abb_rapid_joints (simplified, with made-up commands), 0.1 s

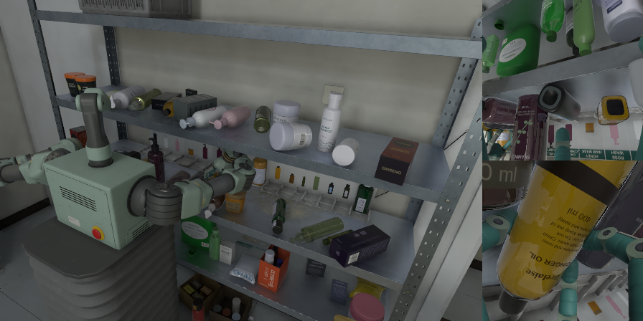R joints 80 15 -77 55 133 -95 -27, 611 -16 1024, -11 51 -85, 2 86 51, 53, tips 0 -53 146, 17 18 143, -17 19 142. L joints -47 66 49 139 102 -83 -34, 327 395 1026, 46 -25 -85, 2 96 -27, 142, tips 0 82 147, 71 -41 147, -71 -41 147. Torso joints 454. Base. Camera -484 -699 1766, 81 39 -44, 45 -89 5
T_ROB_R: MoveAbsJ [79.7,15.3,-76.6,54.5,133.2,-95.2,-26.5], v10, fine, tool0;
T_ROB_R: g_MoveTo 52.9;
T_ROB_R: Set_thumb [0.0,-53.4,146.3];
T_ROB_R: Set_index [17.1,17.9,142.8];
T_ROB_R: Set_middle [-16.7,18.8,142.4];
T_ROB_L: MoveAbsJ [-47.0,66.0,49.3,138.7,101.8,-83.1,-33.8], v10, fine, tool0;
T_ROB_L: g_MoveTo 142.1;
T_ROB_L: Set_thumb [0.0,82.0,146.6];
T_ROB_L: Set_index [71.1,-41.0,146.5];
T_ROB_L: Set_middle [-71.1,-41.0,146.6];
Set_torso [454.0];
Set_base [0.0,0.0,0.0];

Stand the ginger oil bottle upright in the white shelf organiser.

T_ROB_R: MoveAbsJ [80.1,16.6,-75.2,55.8,133.5,-94.4,-26.8], v100, fine, tool0;
T_ROB_R: g_MoveTo 38.1;
T_ROB_R: Set_thumb [0.0,-12.8,135.5];
T_ROB_R: Set_index [7.2,-5.4,132.3];
T_ROB_R: Set_middle [-6.7,-7.1,131.4];
T_ROB_L: MoveAbsJ [-47.0,65.9,49.4,138.7,101.8,-83.1,-33.8], v10, fine, tool0;
Set_base [0.0,0.2,0.0];
